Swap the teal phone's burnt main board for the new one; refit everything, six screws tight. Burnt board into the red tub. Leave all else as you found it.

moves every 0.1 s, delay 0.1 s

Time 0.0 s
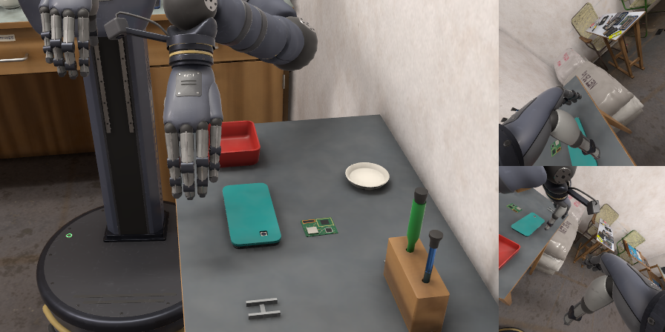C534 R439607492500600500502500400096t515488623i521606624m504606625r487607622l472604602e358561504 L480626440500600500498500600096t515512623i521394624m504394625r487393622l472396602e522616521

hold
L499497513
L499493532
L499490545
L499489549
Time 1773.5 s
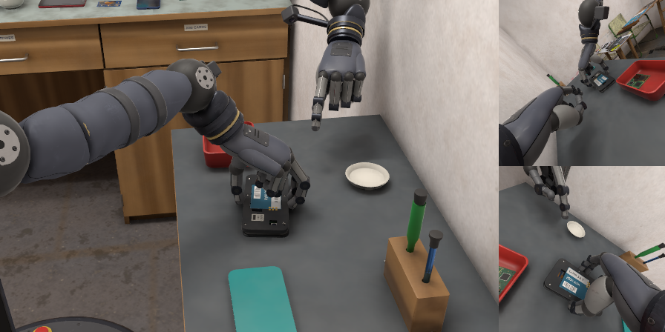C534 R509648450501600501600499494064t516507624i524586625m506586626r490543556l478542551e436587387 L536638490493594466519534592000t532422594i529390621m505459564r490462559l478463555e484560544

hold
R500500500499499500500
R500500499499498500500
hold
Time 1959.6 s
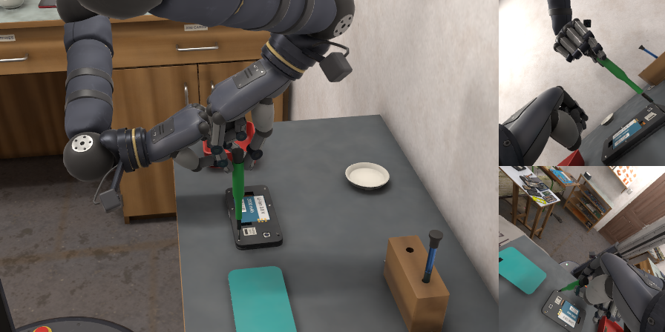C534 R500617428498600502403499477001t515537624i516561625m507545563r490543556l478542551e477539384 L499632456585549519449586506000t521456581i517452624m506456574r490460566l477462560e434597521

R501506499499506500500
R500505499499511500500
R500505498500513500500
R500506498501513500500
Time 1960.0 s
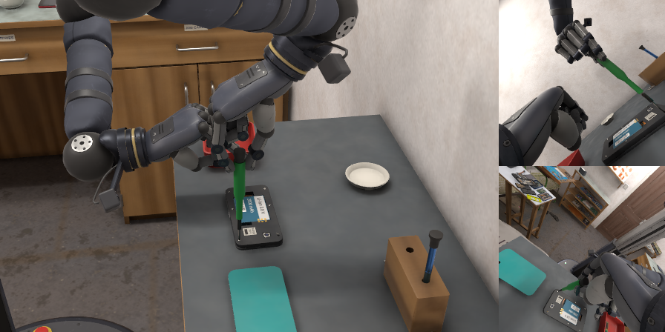C534 R500617428499600501401499485001t514537624i516561624m507545563r490543556l478542551e476539383 L499632456585549519449586506000t521456581i517452624m506456574r490460566l477462560e434597521

R500505499500509500500
hold
hold
R500505499500506500500
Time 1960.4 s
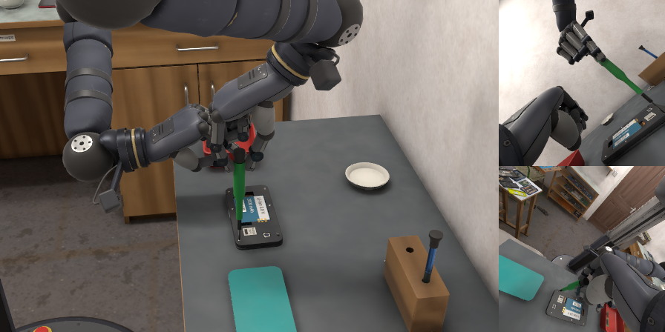C534 R500617427499600502400499497001t513537624i516561624m507545563r490543556l478542551e475540381 L499632456585549519449586506000t521456581i517452624m506456574r490460566l477462560e434597521

R500505498500512500500
R499505498500514500500
R499505498500513500500t506522491i503480493e495501492
R499505499500509500500e497500495
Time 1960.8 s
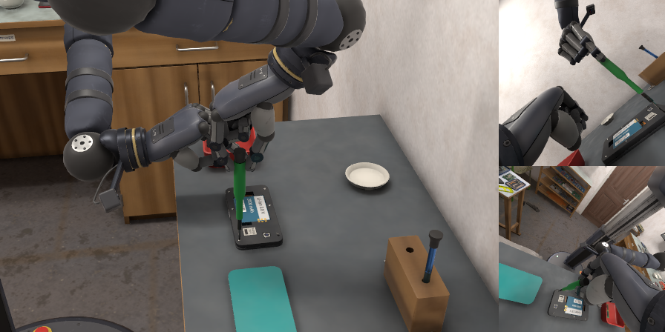C534 R500617427499600502401499510001t513537624i516561624m507545563r490543556l478542551e473541379 L499632456585549519449586506000t521456581i517452624m506456574r490460566l477462560e434597521

hold
R500505500
hold
R500505499500501500500
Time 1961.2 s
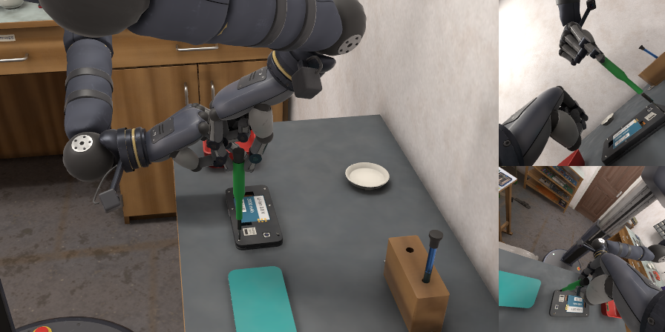C534 R500617427499600502402499518001t513537624i515562625m507545563r490543556l478542551e473540378 L499632456585549519449586506000t521456581i517452624m506456574r490460566l477462560e434597521

R500505498500506500500t507522491
R499505498500512500500
R499505498500514500500
R499505499500513500500
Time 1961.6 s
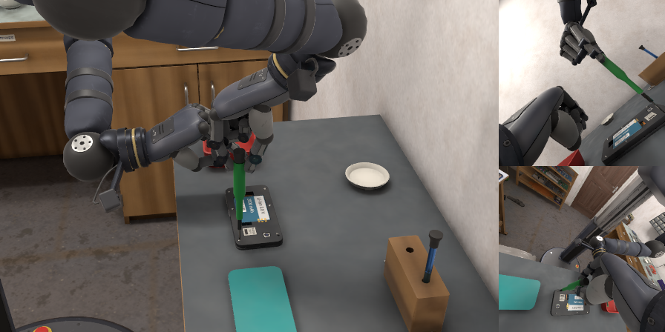C534 R500617427500600502404499529001t513537624i515562625m507545563r490543556l478542551e471541375 L499632456585549519449586506000t521456581i517452624m506456574r490460566l477462560e434597521

R499505499500509500500
hold
hold
hold
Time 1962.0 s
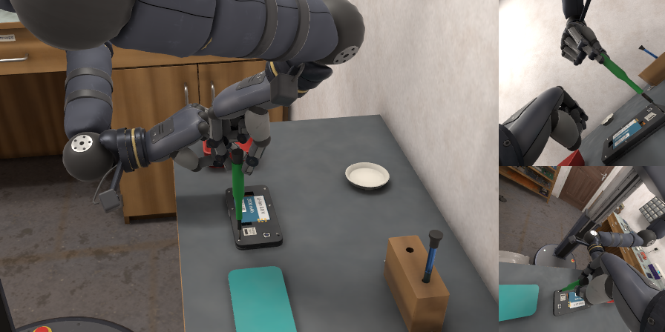C534 R500617427500600503408499538001t515538624i515562625m507545563r490543556l478542551e469541373 L499632456585549519449586506000t521456581i517452624m506456574r490460566l477462560e434597521

R500504500
R499503500
R499501500
R500500500
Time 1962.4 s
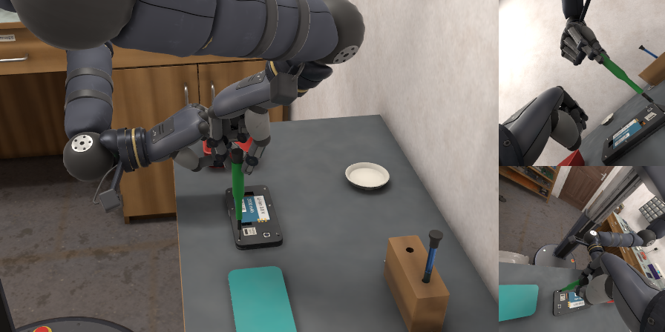C534 R500617427500600503408499538001t515538624i515562625m507545563r490543556l478542551e469541373 L499632456585549519449586506000t521456581i517452624m506456574r490460566l477462560e434597521

R500498500
R500497500
R500497501
R500498501499500500500t502521492i504479492
